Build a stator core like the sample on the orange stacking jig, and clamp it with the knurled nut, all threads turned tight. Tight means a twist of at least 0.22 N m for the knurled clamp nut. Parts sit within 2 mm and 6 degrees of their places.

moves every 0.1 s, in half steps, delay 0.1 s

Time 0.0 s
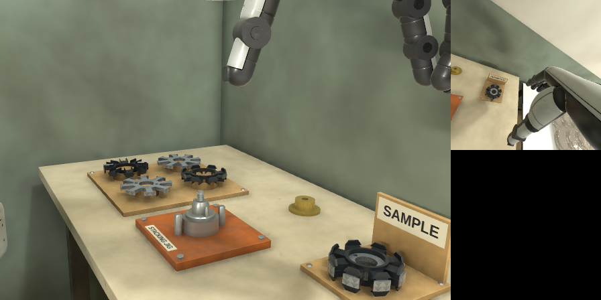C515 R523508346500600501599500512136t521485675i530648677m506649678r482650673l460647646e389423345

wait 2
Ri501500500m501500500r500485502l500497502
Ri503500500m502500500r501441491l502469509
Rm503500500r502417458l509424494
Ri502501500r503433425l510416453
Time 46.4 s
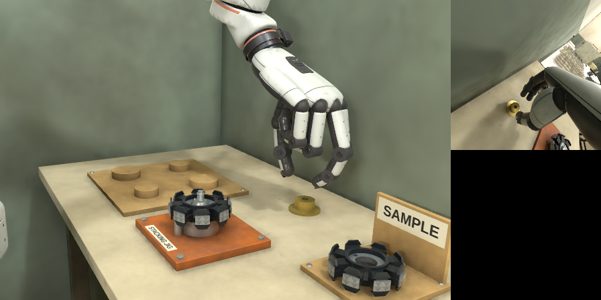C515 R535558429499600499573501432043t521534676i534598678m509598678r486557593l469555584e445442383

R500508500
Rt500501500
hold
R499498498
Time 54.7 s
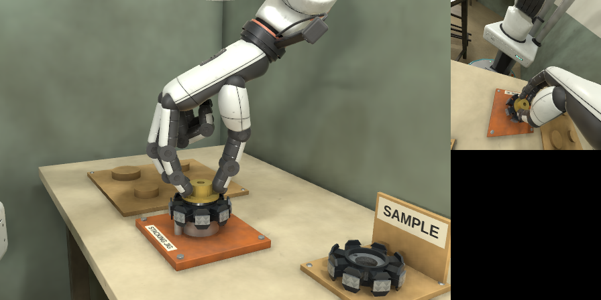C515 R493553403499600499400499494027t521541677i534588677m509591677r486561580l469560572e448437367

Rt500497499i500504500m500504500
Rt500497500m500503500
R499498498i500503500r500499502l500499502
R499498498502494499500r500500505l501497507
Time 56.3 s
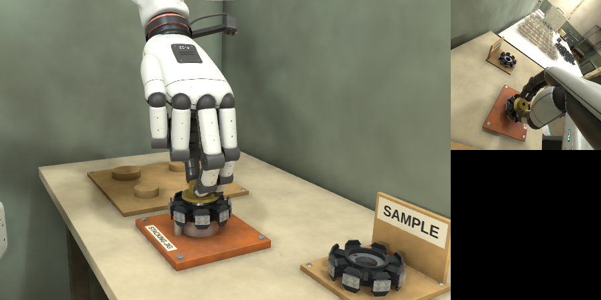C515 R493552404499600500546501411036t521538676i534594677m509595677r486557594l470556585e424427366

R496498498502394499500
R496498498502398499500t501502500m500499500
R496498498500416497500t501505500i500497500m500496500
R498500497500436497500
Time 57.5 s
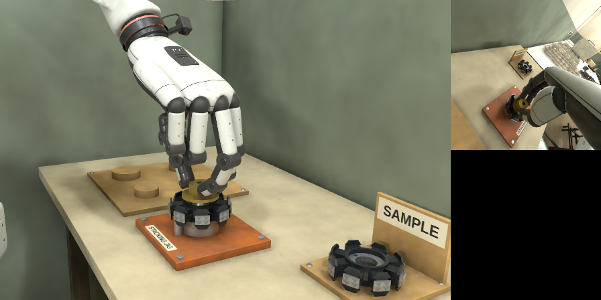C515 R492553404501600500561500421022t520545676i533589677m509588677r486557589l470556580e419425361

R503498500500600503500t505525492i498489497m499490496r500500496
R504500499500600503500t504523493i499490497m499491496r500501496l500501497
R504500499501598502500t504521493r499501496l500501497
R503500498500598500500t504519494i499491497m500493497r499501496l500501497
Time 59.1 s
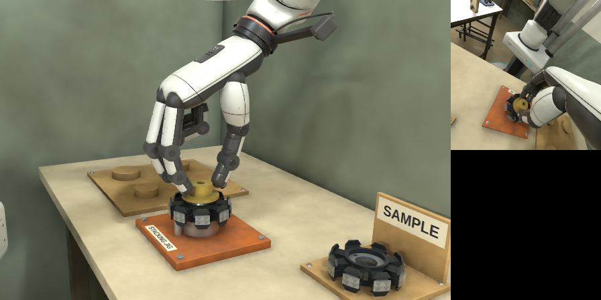C515 R493552404500600501410500457031t520541676i534593678m508592677r486558581l469558573e447437370

R497498500499396498500t501498500i500501500r500499506l501498505
R497498500497396500500m501502500r500499505l501499504
R499498498497396500500m501501501l501497505
R499498498499396498500r500500503l501498504
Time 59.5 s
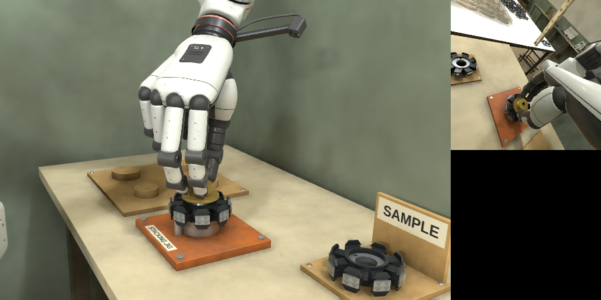C515 R493552404499600501477501403034t521539676i534594678m509594677r486557587l470556579e435433374

R497496500499396498500t501499500r500500503l501498504
R497496500499396498500r500500503
R499498498499396498500m500501500r500500503l500500502
R498498497500396497500l500501502
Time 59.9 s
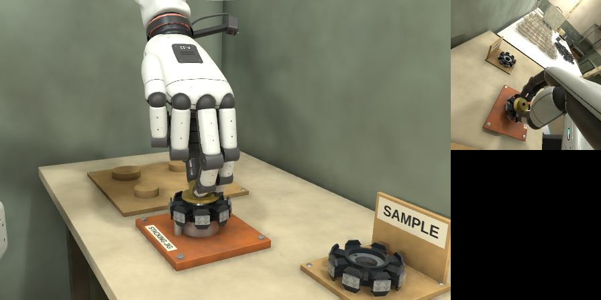C515 R493552404499600500554501416035t521538676i534594678m509594678r486556591l470554583e421426363

R496498498500394497500r499500502
R496498498500398497500t500501501m500498500r499501502
R496500498502414499500t500504501i500497501m500495500
R498500497502436499500t500505500m500495500r500500501
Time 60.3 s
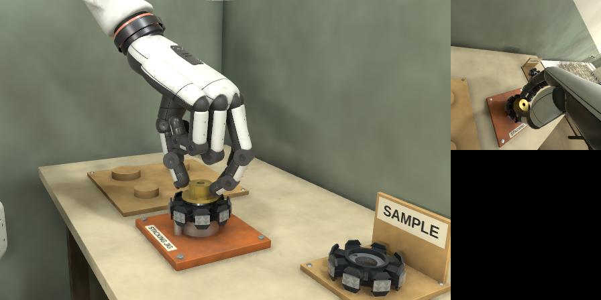C515 R492552404499600499597501475033t521539677i534594678m509593678r486557594l470555584e408422346

R499500498502464499500t500506500i500495500m500495500
R499500498t500504499i499498499m500498499
R502500499502530499500t501511497i499495498m500495498r500501497l500501498
R502500499502570499500t501519494i498491497m499491496r500500496l501501496
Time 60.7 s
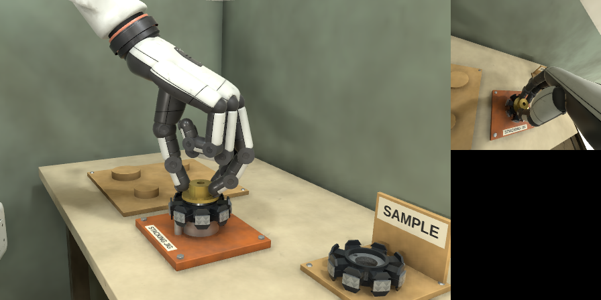C515 R492553404499600500598501482025t521544677i533590677m509589678r486557593l470555584e407422345

R501500502499592498500t502522493m499490496r500500496
R501498502500598500500r500500496l501501496
R503498500500598500500i499492498r500500496l501501497
R503498500498598501500t503519494r500501496l501501497
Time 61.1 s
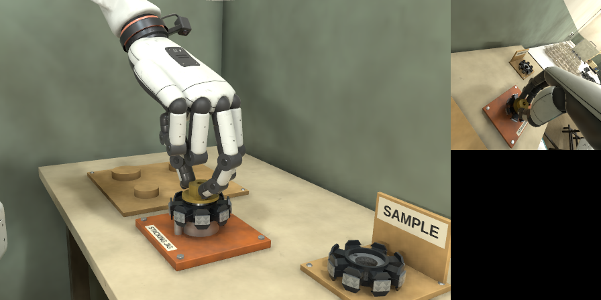C515 R492553404501600501562500422022t521545676i533589677m508588677r486557588l470557579e419425361

R503498500500598503500m500492497r500501496l500501497
R502498499500596503500t502517495i499493498r500501496l500501497
R502498499500598503500m500492497r500501496l500501497
R502498499501600502500t502516495m500493497r500501496l500501497
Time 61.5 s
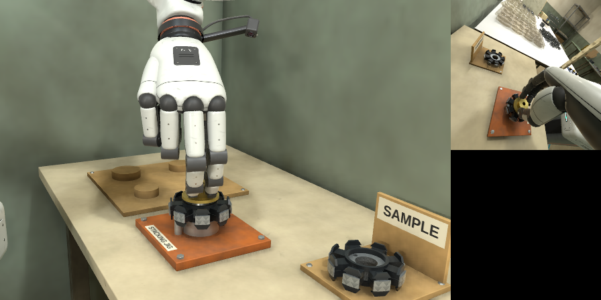C515 R493553404500600500493500400022t521545676i533589677m509589677r486558583l470558575e432431373

R500498497501600502500t502515496r499501497
R500498497501598502500i499494498r499502498
R500498497501598502500
R500498497503600500500t502513496m500494497
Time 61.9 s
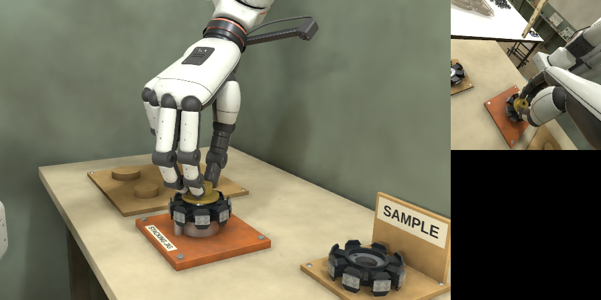C515 R493553404500600499433499426023t521545676i534589677m509589677r486560580l469559573e442436375

R500498497503600500500t501506498i500497499m500497499
R498498497503596500500t500499500i500500501m500500501r500499500
R499498498503568500500t500499500i500501500m500501500
R499496498504528499500t500499500i500502500m500502500
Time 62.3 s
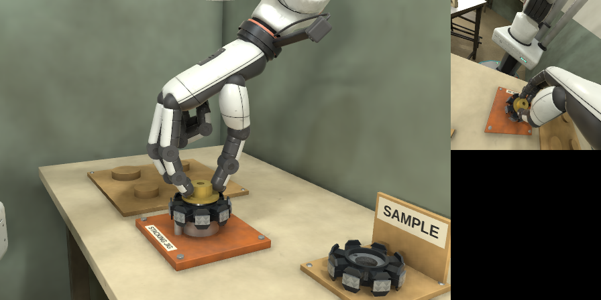C515 R493553404500600498400499492026t521543676i534590678m509590678r486559580l469559573e448437368

R499496498504506499500t500499500i500503500m500502500
Rt500497500i500504500m500503500
hold
Rt500497500i500501500m500502500r500499503l500499502
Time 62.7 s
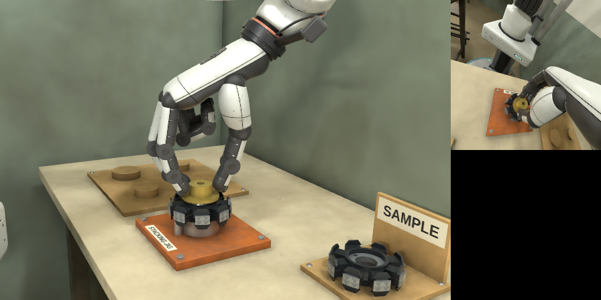C515 R493553404500600500400500494031t521541676i534594678m509593678r486559580l469559573e448436367

R499498498500498500500r500499506l501498505
R498498497500468500500m500501500r500499505l500499504
R498496497500426500500t501499500r500499508l501498507
R499496498500404500500i500501500
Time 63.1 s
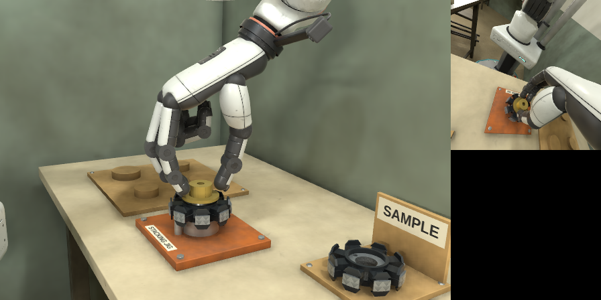C515 R493552404500600501405500468034t521539676i534594678m509594678r486557587l469557579e447437370

R499498498499396498500r500500506l501499505
R497498500497396500500r500500503
R497498500497396500500r500500502l500500502
R499500498499396498500
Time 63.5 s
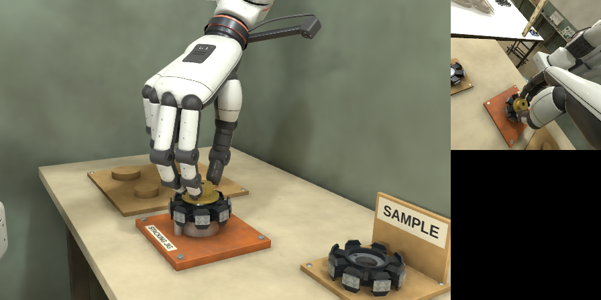C515 R493552404499600501456501410035t521538676i534595678m509594678r486557593l470556584e439434374

R499498498499394498500
R497496500498394497500
R497496500498398497500
R496498498499396498500
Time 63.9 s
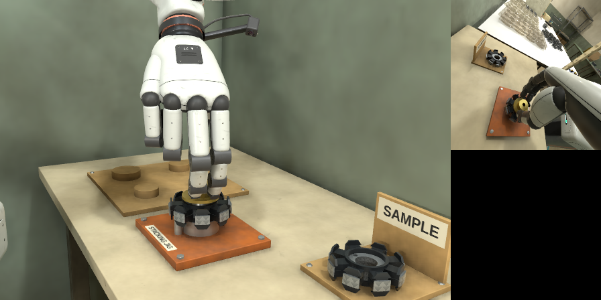C515 R493552404499600500535501406035t521538676i534595678m509594678r486557593l469556584e425427367

R498498497499398498500
R496498498502394499500
R496498498502396499500i500499500m500499500
R496500498500412497500t500504500i500496500m500495500
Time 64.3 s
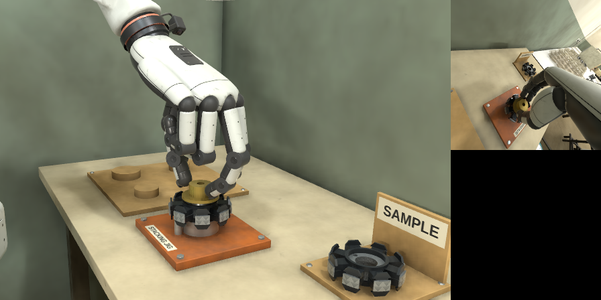C515 R493552404499600500591501459035t521538676i534595678m509594678r486557593l469556584e411422350

R496500498500432497500i500496500
R498500497502460499500t500504500i500495500m500495500
R500500497t500503500i500496500m499500500
R500500500502526499500t499500500i499500500m500499500
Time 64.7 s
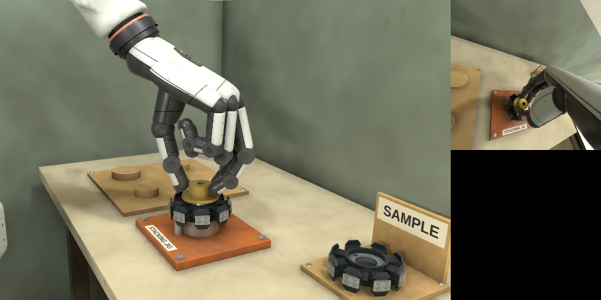C515 R492553404499600499600501491027t522542676i534590678m509589678r486557593l469556584e405422343

R500500500502566499500t501511497i499495498m500494498r500500498l501500498
R500500500502590499500t502521494i498490497m500489496r500500496l501501496
R501500502500598500500t503526491i498487496m499487494r500500496
R501500502498598501500t503525492i498489497m499489495r500500496l501501496
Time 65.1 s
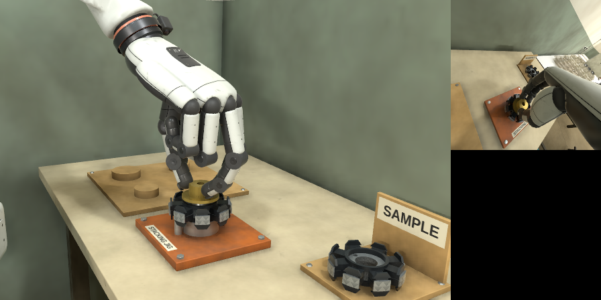C515 R492553404500600501582500443022t521544676i533588677m509587677r486557590l470556581e412423351

R503500500498598501500m499488495r500500496l501501497
R502500499500600503500t504523493m500489496r500501496l501501497
R502500499500598503500t504522493r500501496l500501497
R502500499501596502500t504520494i499490497m500490496r500501496l500501497
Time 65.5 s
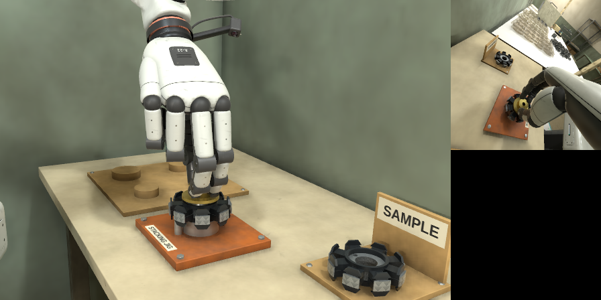C515 R492553404500600500512500401022t520544676i533588677m509587677r486558585l470558577e429429371

R502500499501598502500t503519495i499491498m499491497r500501496l500501497
R503500498501598502500t503517495i499492498l500501497
R503500498501598502500m500492497r499502498
R500500497501598502500t503514496i499493498m500493497r499502498
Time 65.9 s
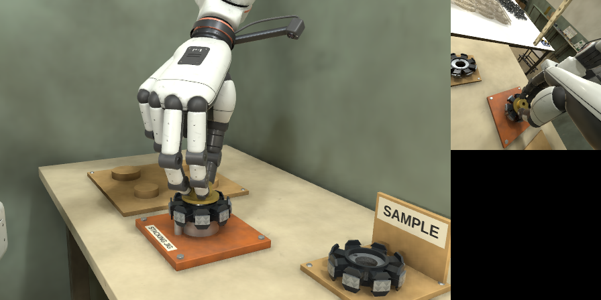C515 R493553404501600500450500413022t520544676i534588678m508587678r486559581l469559573e438434375

R500500497501600502500t503512497i499494498m500494497
R502500496503600500500t501506499i499497499m500497499
R499502496503598500500t499500500i499500500m500500501r500499501
R499500496503570500500t500499500i500501500m500501500
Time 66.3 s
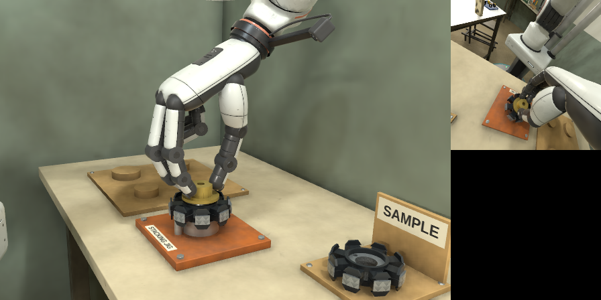C515 R493553404500600498402500480024t520543676i534588678m509588678r486560580l469559572e448437369

R500498497504532499500t501499500i500502500m500501500
R499496498504480499500t501499500i500502500m500502500
R499494498503430500500t501497500i500503500m500503500
R500496500500404500500t500497500i500503500m500503500
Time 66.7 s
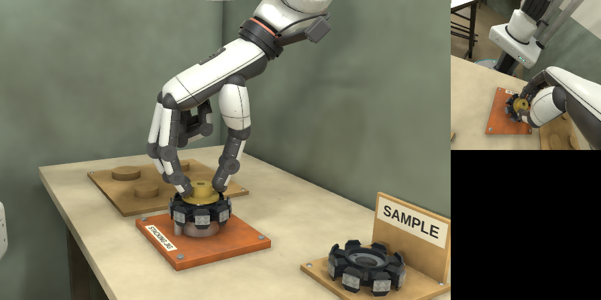C515 R493552404500600501405500469029t520541676i534591678m509591678r486559581l469559573e447437370

R498498501499398498500i500503500m500504500r500499502l500499502
R497498500499394498500i500502500r500499506
R499498498497394500500t501499500r501499505l500497507
R499498498497392500500r500502506l501499504
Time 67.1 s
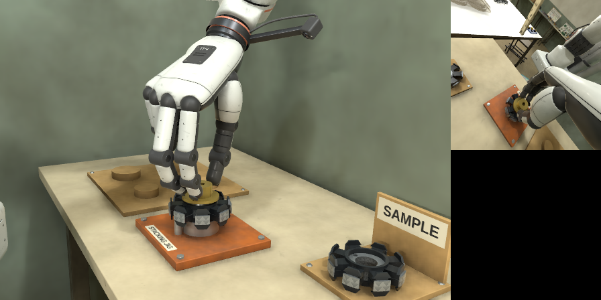C515 R493553404500600502446501416034t520539676i534594678m509595678r486558585l469558575e442436374

R497498500497394500500r499501505
R497496500499398498500r499501504l501500502
R497496500499396498500r500500503
R496496498499394498500r500499502l500500502
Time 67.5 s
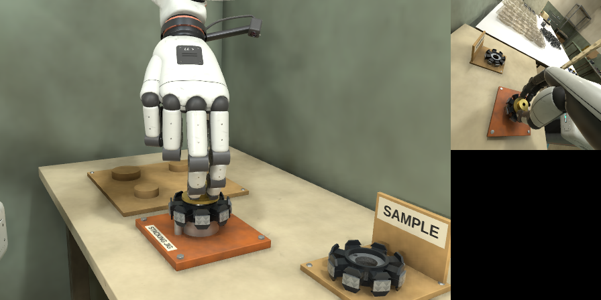C515 R493553404499600501533501406035t521538676i534594678m509595678r486559591l470557580e425428367

R498498497500396497500r500499502l500500502
R499498498500398497500l500500502
R496498498500398497500m500499499r500499501l501499503
R496498498502410499500t500504500i500495500m500494499r500499501
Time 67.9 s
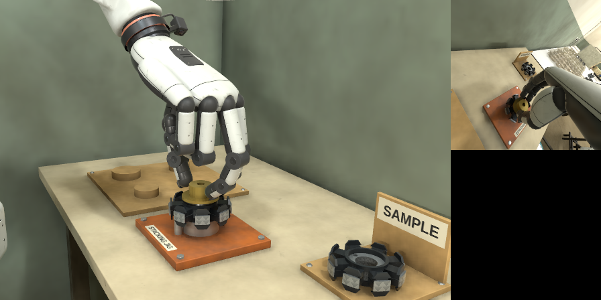C515 R493553404499600499591501458035t521538676i534594678m509595678r486558593l469556583e411422351

R496500495502430499500m500495500
R498502497502456499500i500495500m500496500
Rt500503500m500498500
R500500500502522499500t500505499i499497499m500497499r500500499
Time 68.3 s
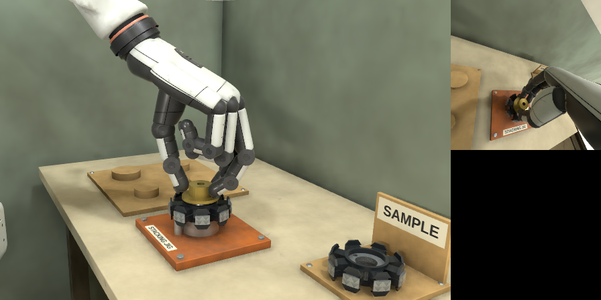C515 R492553404499600500600501491027t521542676i534590678m509590678r486557594l470556584e406422344

R500500500502562499500t501517495i498491497m500492497r500500496l500500497
R502500499500588497500t503527491i498487495m499488494l501500496
R503498500499598498500t504525492i498488496m499489495r500500496l501501496
R503498500498598501500t504525492i498488497m499489496r500500496l501501496
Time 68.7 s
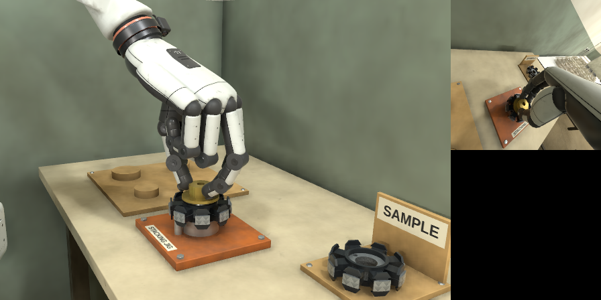C515 R492553404501600501578500438022t520544676i534588677m508587677r486557590l470556580e415423356

R502498499500600503500m500489496r500500496
R502498499500598503500r500501496l500501497
R502498499500598503500t504522493i498489496m500490496r500501496l500501497
R502498499500598503500t504520494i498491497m500491497r500501496l500501497
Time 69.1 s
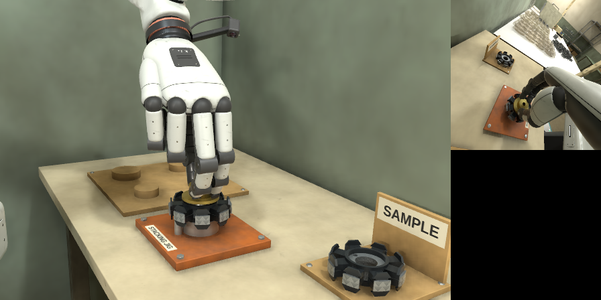C515 R493553404500600500515500401022t520544676i534587678m509587677r486557585l470558576e428429370

R502500499501598502500t504518495i499492497m500492497r500501496l500501497
R502498499501598502500t504516495m500493497
R502498499501600502500t504515496i499492498r499502498l500501498
R500500497501598502500
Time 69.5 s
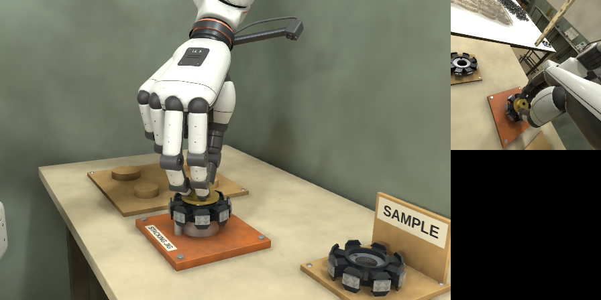C515 R493553404500600500442500418022t521544676i534588678m509588677r486559581l469559573e441436375

R500498497501596502500r499502499
R500498497503598500500t501508498i499496499m500496499r500501500
R499500496503598500500t499500500i500500499m500500501r501499501l500500501
R499498496503576500500t500499500i500501500m500501500
